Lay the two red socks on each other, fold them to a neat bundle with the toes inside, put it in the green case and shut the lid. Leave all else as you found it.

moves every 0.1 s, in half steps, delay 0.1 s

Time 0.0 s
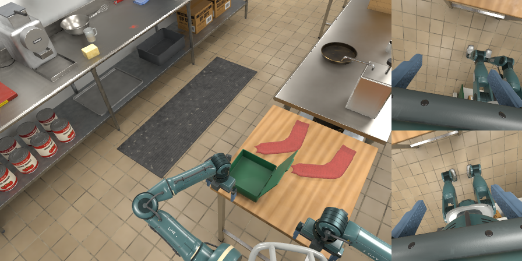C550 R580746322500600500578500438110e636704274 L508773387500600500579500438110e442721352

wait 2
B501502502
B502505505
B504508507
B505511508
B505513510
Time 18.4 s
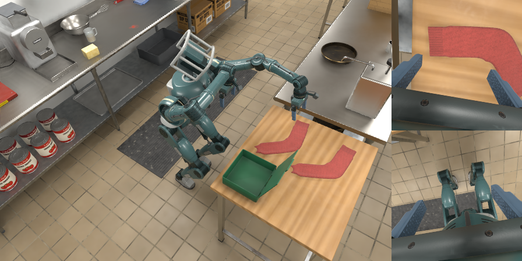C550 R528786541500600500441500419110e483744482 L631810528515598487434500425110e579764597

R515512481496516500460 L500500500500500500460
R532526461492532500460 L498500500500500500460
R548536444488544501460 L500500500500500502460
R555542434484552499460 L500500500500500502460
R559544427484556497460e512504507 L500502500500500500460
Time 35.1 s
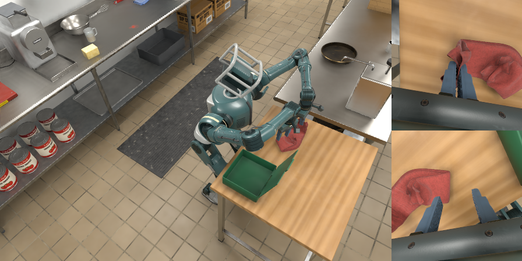C550 R597811487493600496412492452051e545753439 L635825522509599495438502422005e641762599

R415466432502502496500e395502444 L460476454517514481500e482452407
R415470432502502498500e394510453 L458484454517514481500
R415472430502502498500e392520459 L458494454517512481500
R415474430502502498500e388528465 L456502456517512483500
R419478433502502498500e395534473 L454512460519512483500
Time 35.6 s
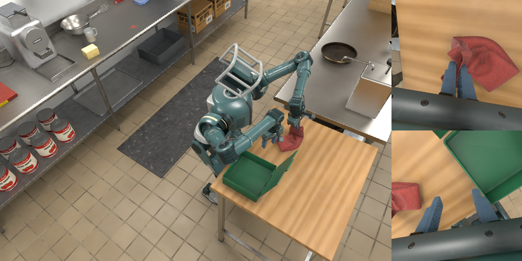C550 R574802468497600498411497454051e515755424 L625819509528596509432526432005e635749573

R423480435502502498500e401540480 L456520464519512483500
R434484445502502498500e417536490 L459528468519512483500
R446488456500502500500 L461536472521512483500
R471494475 L463542474521510485500
R492500492 L467548477521510485500
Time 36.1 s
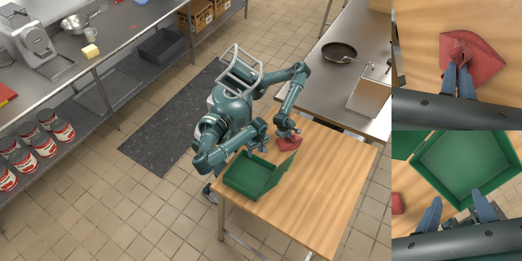C550 R554797452500600500410500456051e490765420 L613825500545587523431549447005e624748547

L471552481521510485500
R500500500 L475550485519510485519
L492526494512506491500
L504500502504502498515
L494490498
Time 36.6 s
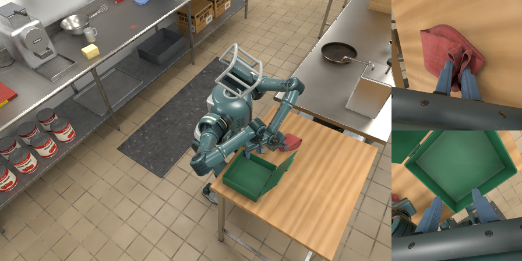C550 R553797451500600500410500456051e489765420 L606837495557575533435566463020e613756528

L475490487
L467484481
L469478483
L482484491
hold
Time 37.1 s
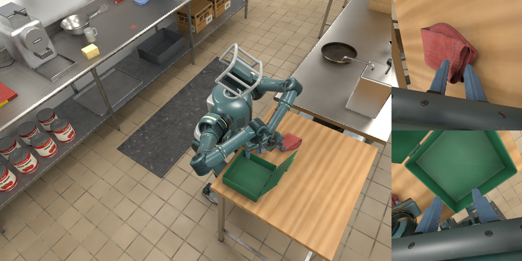C550 R553797451499600500410499456051e489765420 L601833492557575533435566463026e609755526

hold
hold
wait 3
L502470502488498507500e513472529
L506438510475494515540e533452565
L519424531467490519540e559448604
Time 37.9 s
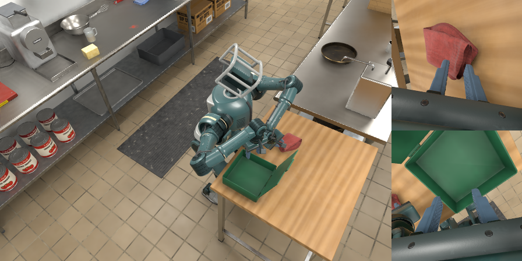C550 R553797451499600500410500456051e489765420 L601828492554579529433561458026e610753528

R504500504 L532424553461488524540e576454639
R519502517500500498500 L543440572459488528540e583476665
R535506532502500498500 L552454586459488528532e580502685
R554510546502500498500 L556470590463486528500e562524691
R564512555502500496500 L556480590465486530500e542548694
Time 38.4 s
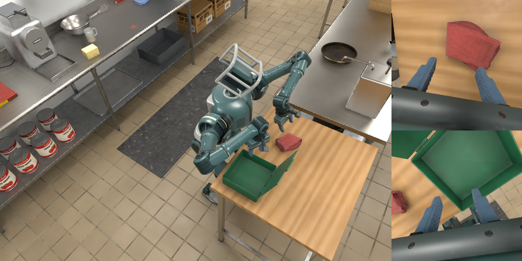C550 R558798456501600501410501456051e493763420 L611811510531595500428523434071e630744568

R571516563502500494500 L554488590465486532500e526578691
R575518567502500494500 L554492590467486529500e508602680
R579522567504500496500 L554496590469486529500e485616665
R581528571504500496500 L554500592469486531500e462626648
R583538572504500494500 L550504586473488531500
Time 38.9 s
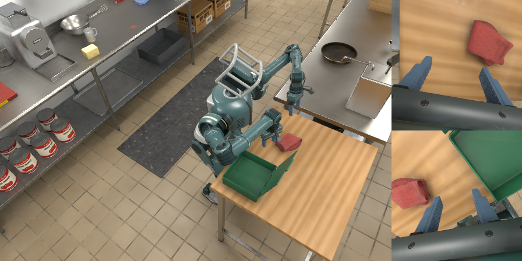C550 R579803474504600503410505456051e516755424 L625809534504596471437479425080e635767619

R581548573504500494500 L543504574477490529500
R575560567504500494500e586504538 L532504553483492521500
R567574557504500492500 L515502525
R552586544
R535594529502502494500
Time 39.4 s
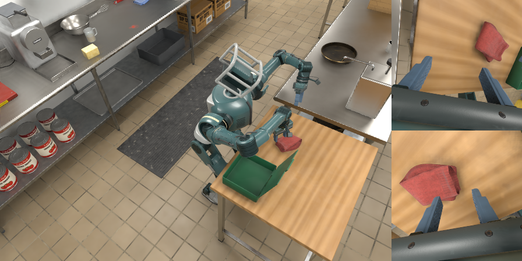C550 R599819492510599505411511456051e541755434 L633809548489589455448457427080e623790640

R519588515502500494500
R506574506502500496500
R502558502502500496500e512522497
R500538500e506512498
R500522500e502508496
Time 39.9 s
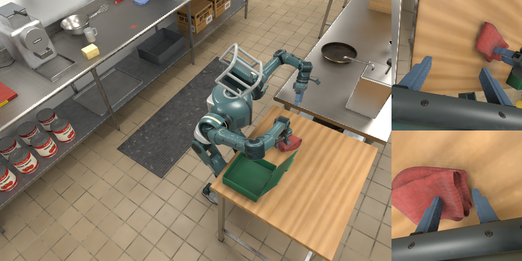C550 R603840495513599506411515456051e550764436 L633809548489589456448457426080e624789640

R500510500e500504498
Re502504500
hold
hold
R500506498502500500500
R500508500504500496488
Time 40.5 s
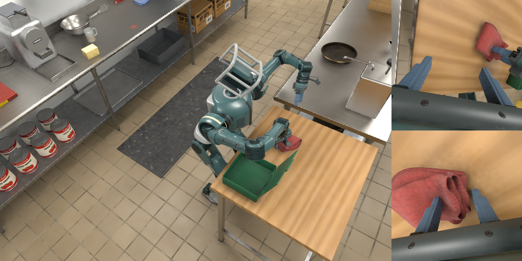C550 R603841495514599506411516456051e550765436 L633809548489589456448457426080e624789640

R504506502504500494500
R510506506506500492476
R512506505507500488500
R510506504507500484490
R510506504507500484490e487502489
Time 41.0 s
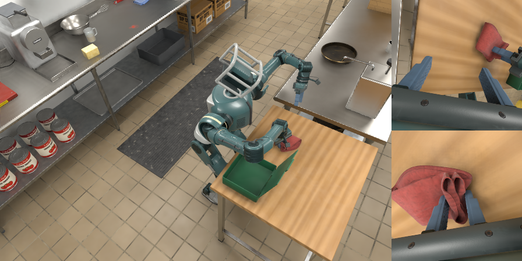C550 R606841496523597512413526457027e548766433 L633809548489589456448457426080e624789640

R510504506507502486490
R506504504504502492491
R504506502502500498493
R502506500500500502494
R500506500500500502495
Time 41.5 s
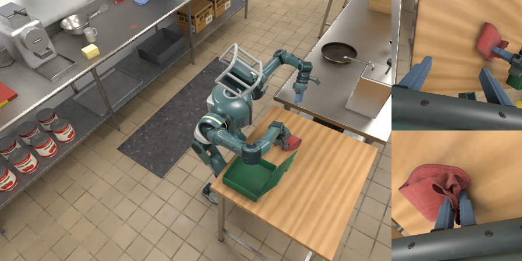C550 R608841497534592517417538459011e546767431 L633809548489589456448457426080e624789640

R500506500500500502495
R498506500500500502495
R498506500500500502495
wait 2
R502486502
R506464504
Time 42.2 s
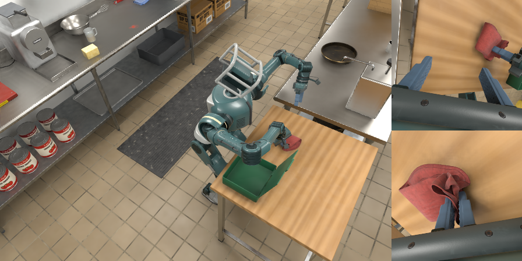C550 R608840498534593517417538459009e546767431 L633809548489589456448457426080e624789640

R510438504
R510418500
R504400492
R493392480498504500500e462456502
R478394465500520504500e450450500
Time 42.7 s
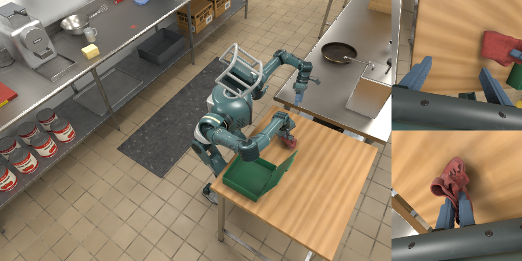C550 R610819497533593517416537460009e542760432 L633809548489589456448457426080e624789640

R462402450500536510500e438454497
R445420436500544510500e427464489
R435436427500546508500e417474484
R426452419498546508500e411486480
R420466415498546508500e407498480
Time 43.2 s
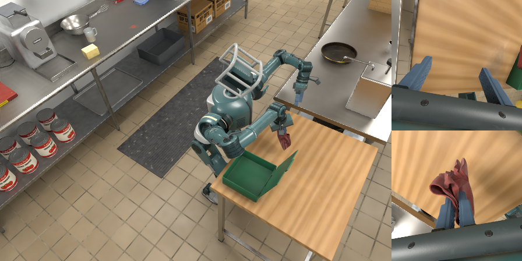C550 R596796481531595506405531492009e524749430 L633809548489589456448457426080e624789640

R418478413498546506500e405510480
R416488414498546504500e403520480
R414496412498546504500e405530482
R416502414496546502500e409538486
R422510419496544502500e417542490
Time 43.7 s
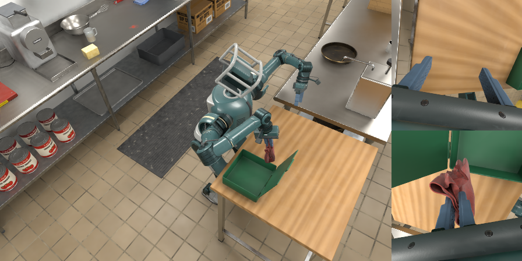C550 R573791457527596493409528532009e497753424 L633809548489589456448457426080e624789640

R431516429496538500500
R445522442496532500500
R460524458498526500500
R479516479
R494506494
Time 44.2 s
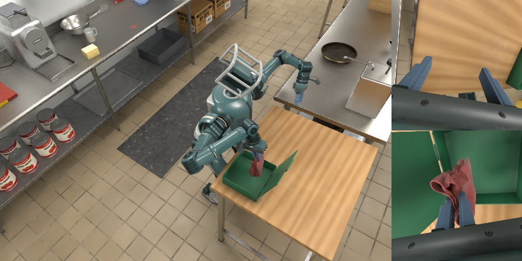C550 R557795442524596483423529557009e479765422 L633809548489589456448457426080e624789640

R500502500500502500500
hold
hold
hold
hold
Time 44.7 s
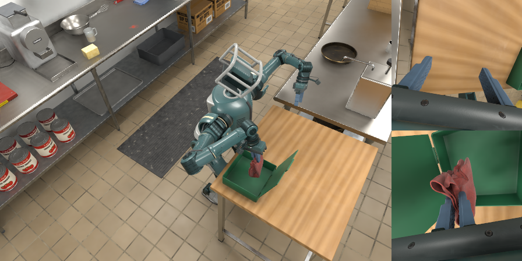C550 R557796441523596483423529557009e478766422 L633809548489589456448457426080e624789640

hold
R502500498 B499500500
R504500496 B498500500
R506500496 B497500500
R508500494 B495500500
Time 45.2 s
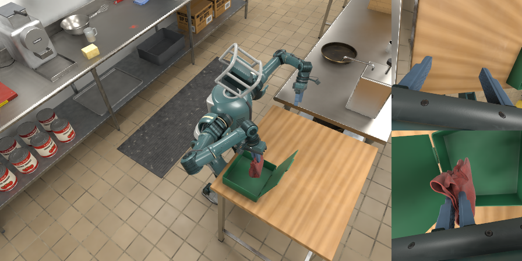C550 R557796441524596483423529557009e478766422 L632809548489589456448457426080e623789640

R510500492 B494501500
R510498492 B492501500
R514498489 B491501500
R515500487 B490500500
R517500485 B489500500
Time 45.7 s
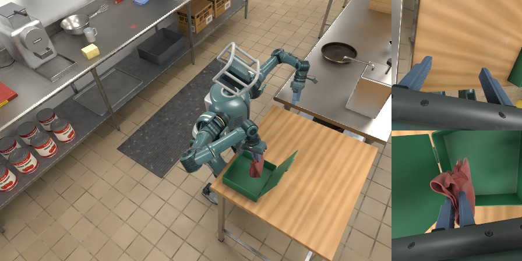C550 R557796441523596483423529557009e477766424 L629809551489589456448457426080e621789642

R517500485 B488501500
R519500483e510490502 B487501500
R521500483 B486501500
R523498481 B485501500
R525500481 B484501499
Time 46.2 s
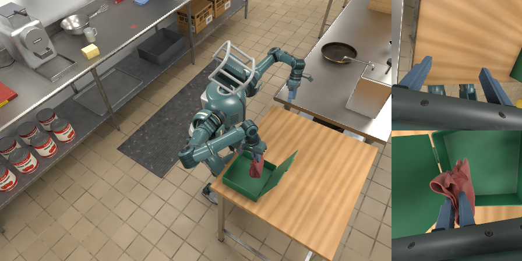C550 R557796441523596483423529557009e475764428 L624809555489589456448457426080e615789647

R525500481 B484501499
R523500479 B484501500
R523500479 B484501500
R525500479 B484501500
R525500479 B484501500
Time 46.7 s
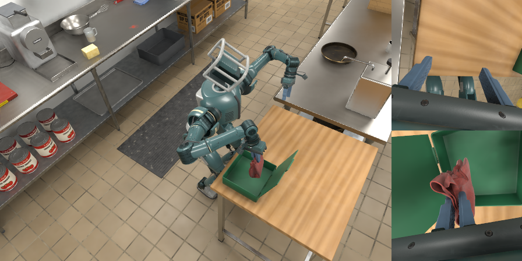C550 R557796441523596483423529557009e473763434 L617809561489589456448457426080e609789652

R523500481 B485501500
R523500481 B485501500
R523500481 B485501500
R521500481 B486501500
R519500483e514490503 B487501500
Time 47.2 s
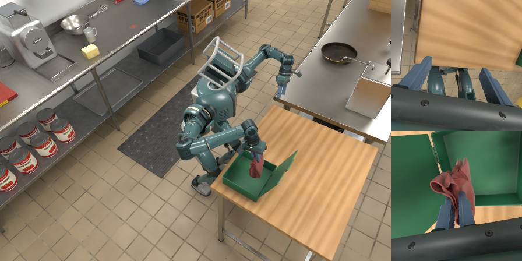C550 R557796441523596483423529557009e472762439 L611809567489589456448457426080e602789658

R519500485 B488501500
R515498487 B489501500
R515500487 B490501500
R513500487 B491500500
R512500489 B492500500
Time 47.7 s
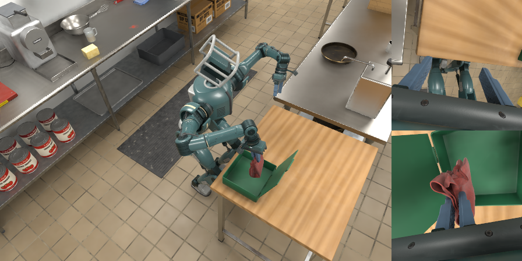C550 R557796442523596483423529557009e471760443 L606809571489589456448457426080e597790662

R510500492 B494500500
R508500496 B496501500
R504500498 B497501500
R502500498
hold
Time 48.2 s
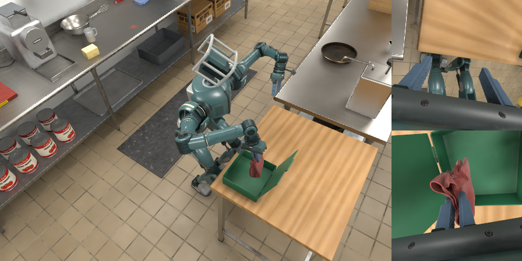C550 R557796442523596483423529557009e471760445 L604809573489589456448457426080e595789664

hold
hold
hold
hold
hold
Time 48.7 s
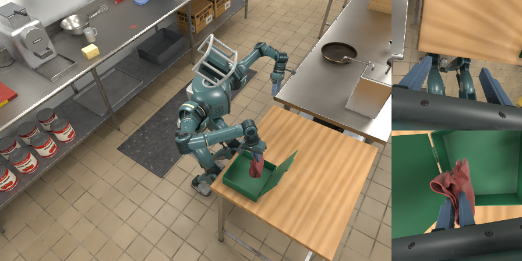C550 R557796442523596483423529557009e471760445 L604809573489589456448457426080e595789664

hold
hold
hold
hold
hold
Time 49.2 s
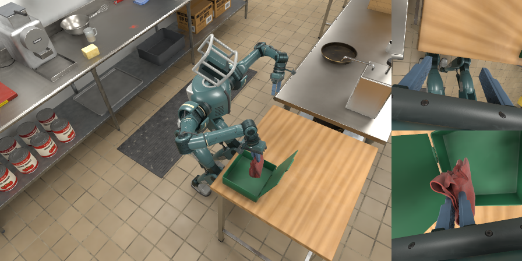C550 R557796442523596483423529557009e471760446 L604809573489589456448457426080e595789664

R504532498
R506566494
R508590492
R508596494
R494582502
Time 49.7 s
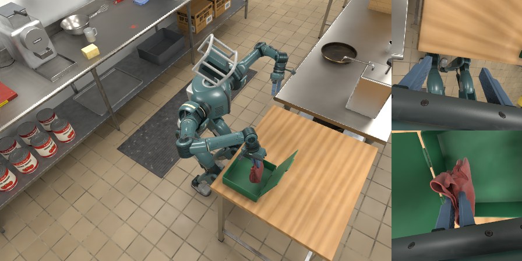C550 R558811440523596482423529557009e471765443 L604809573489589456448457426080e595789664

R481556513502500500500e482518495
R471544521e478510499
R467538525502502502500
R467538525
R467540525502500502500
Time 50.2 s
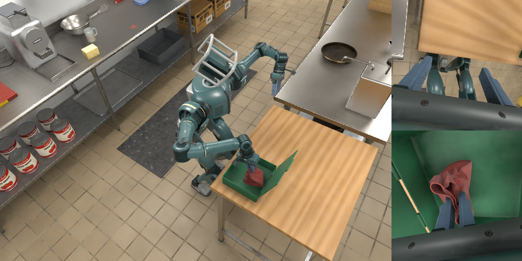C550 R552826445523596483423528558009e466771442 L604809573489589456448457426080e595789665

R469538521502500502500
R473538519
R479536515500500502500
R486530511
R492524506
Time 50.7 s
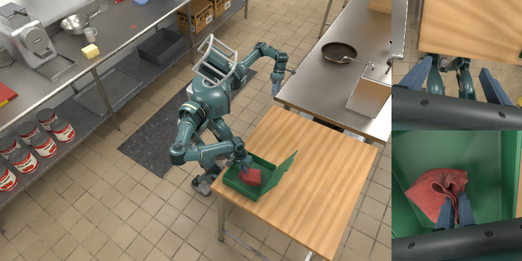C550 R545836450521596484422527557009e461776441 L604809573489589456448457426080e595789665

R496518502502500502515
R492514504
R490508506504502504521
R488502509506502508500
R488498509506500508500
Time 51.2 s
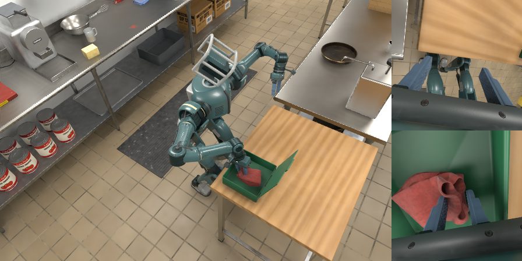C550 R543840452519597486422524558037e460777441 L604809573489589456448457426080e595789665

hold
R496500502
R498500500500500502500
R500500500
hold
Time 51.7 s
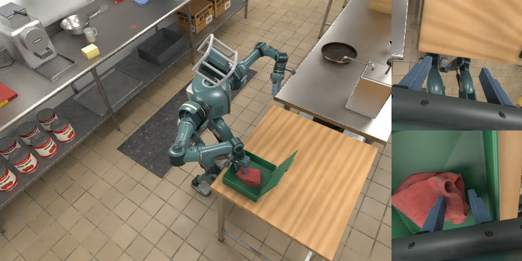C550 R541839453516598488422520559039e460777441 L604809573489589456448457426080e595790665

hold
R500502500
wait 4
R502476498
R504448498500500500518
R508422496e502468508
R512408489e506462510
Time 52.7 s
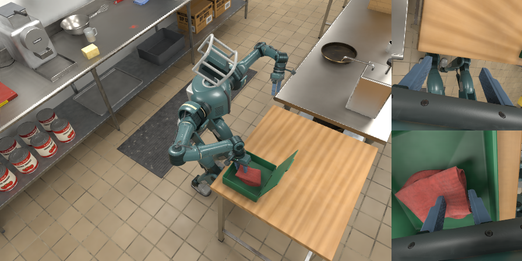C550 R542834452516598488422520559040e460776441 L604809573489589456448457426080e595789664

R521396483498500496500e510464510
R529390479494500492500e517460511
R537390474492500490500
R543392468491500488500
R548396464489500488500
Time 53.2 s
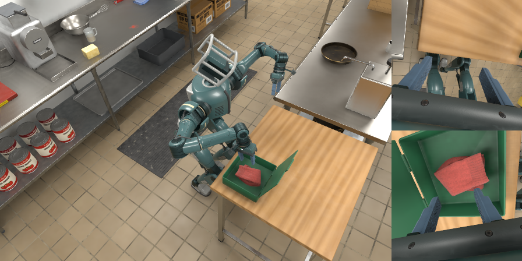C550 R548805448521596484423526558057e464765444 L604809573489589456448457426080e595789665

R552398460489500488500
R558402457489500486500e545458520
R564408451489500486500e551458524
R572416447489500488500
R578426443491500486500
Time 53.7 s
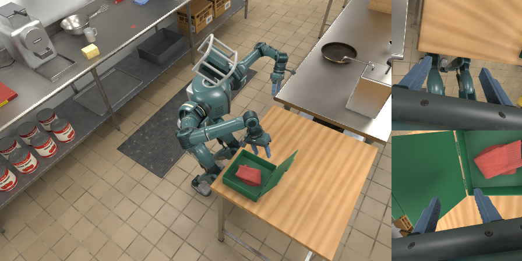C550 R563777437532592476426540555057e476754449 L604809573489589456448457426080e595790664

R581446438491500486500
R581466438491500488500
R574490447492500492500
R558508455
R533510473
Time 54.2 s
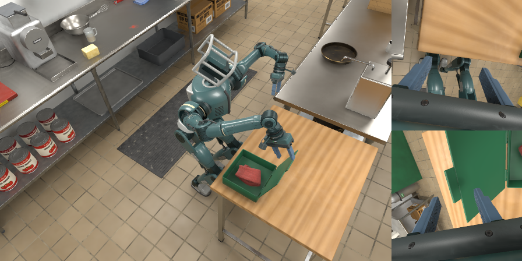C550 R584764421541586470431551551057e497751455 L604809573489589456448457426080e595790664

R512506489
hold
R498500500500502498500
hold
R500500500
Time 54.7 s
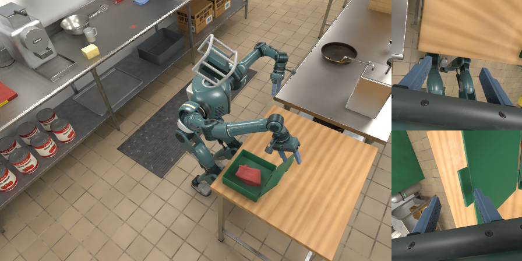C550 R589765418542585469431552551057e502752457 L604809573489589456448457426080e595790664

R500504500
R492526504
R486548507
R494552500
R504544498500498500490
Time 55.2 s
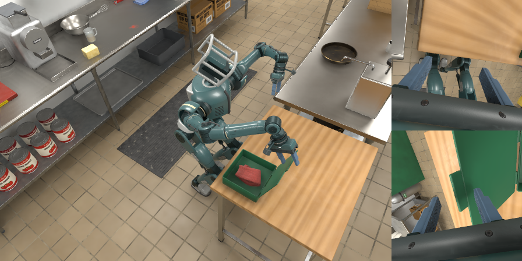C550 R587770419542585469432552551057e498754453 L604809573489589456448457426080e595790664

R488526511e474502489
R465504526500500502483
R452486536
R448490538502500502493
R444490540502500502500
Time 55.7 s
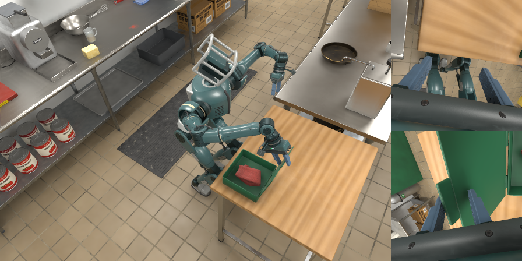C550 R581775423541585469431552551038e489754450 L604809573489589456448457426080e595789665

R440492543
R438496547502500502500
R438502547
R440510545502500504500e446506498
R440518543e448508498
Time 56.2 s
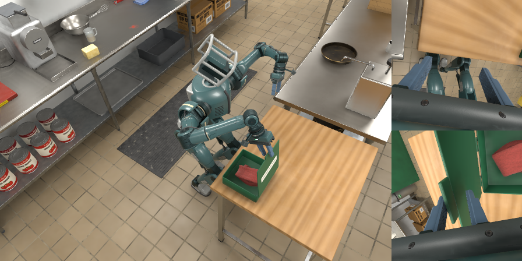C550 R565774435541586470431551551032e473755448 L604809573489589456448457426080e595789665

R440530545502500504500e446518496
R440540545504500502503e448526494
R440550545504500502500e448532494
R442558543502500504511
R448568538
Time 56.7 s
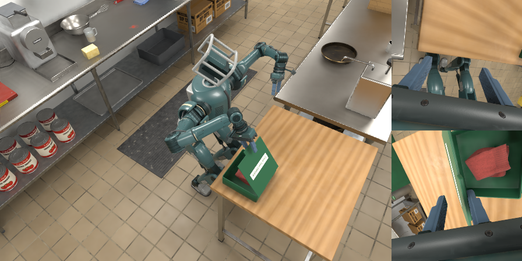C550 R548783448539588471430548552035e458761447 L604809573489589456448457426080e595789665

R455572532502500502513
R463574526502500504500
R473572521502500504515
R481572515
R484570511502500502511
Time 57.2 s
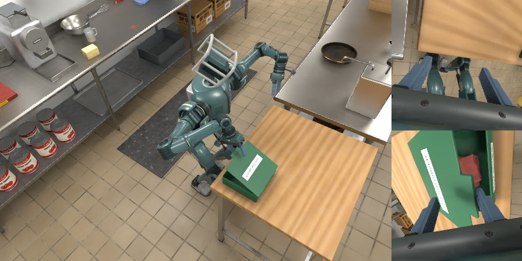C550 R536803456536589472429546553066e448772446 L604809573489589456448457426080e595789665

R492564506e488520499
R496558504502500502500
R496548502
R494540504502500502500
R483524513509500512500
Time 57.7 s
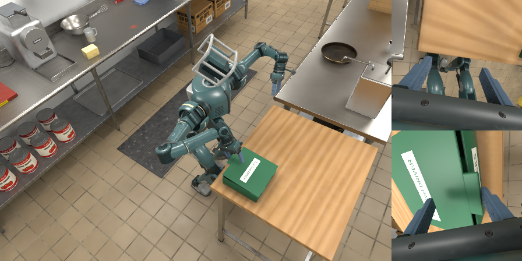C550 R534820458535590473428544554077e445778445 L604809573489589456448457426080e595789665

R469508523517500521500
R463502528519500527500
R465506526519498525500
R479510515515500519500
R492514504511500514500
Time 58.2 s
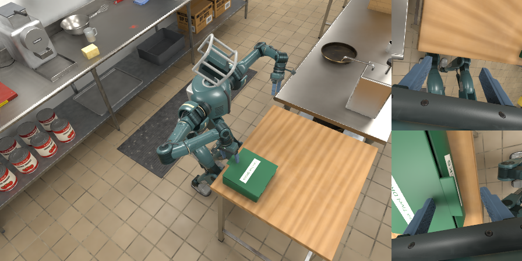C550 R526824464518597487422523558077e446778445 L604809573489589456448457426080e595789665

R496518502
R496522502
R496522502502500504500
hold
hold
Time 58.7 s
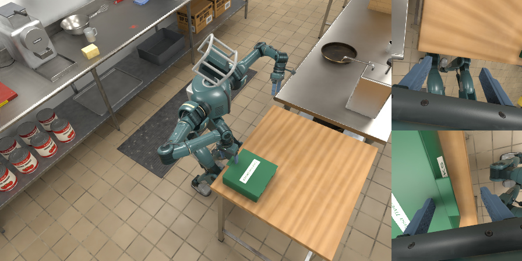C550 R526826464514598490421518559077e447778444 L604809573489589456448457426080e595789665

R494476504504500506513e504482504
R492440504e504472506
R494410504500500502500e504466508
R494402504e506464508
R496414504e506468508
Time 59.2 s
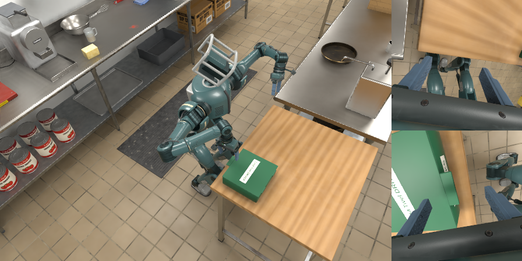C550 R524814465512599491421515559090e448773445 L604809573489589456448457426080e595789664

R496436502e506474508
R498466502
hold
hold
hold
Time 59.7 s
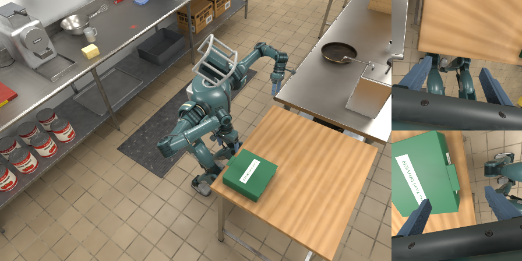C550 R523800466512599491421515559090e449767447 L604809573489589456448457426080e595790664

hold
hold
hold
hold
hold
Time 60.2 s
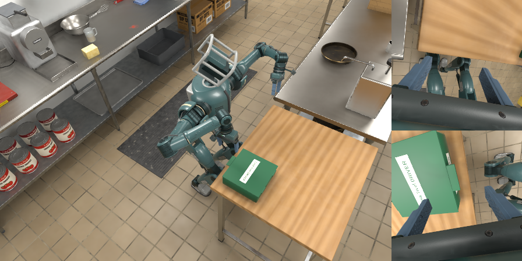C550 R523800466512599491421515559090e449767447 L604809573489589456448457426080e595790664

hold
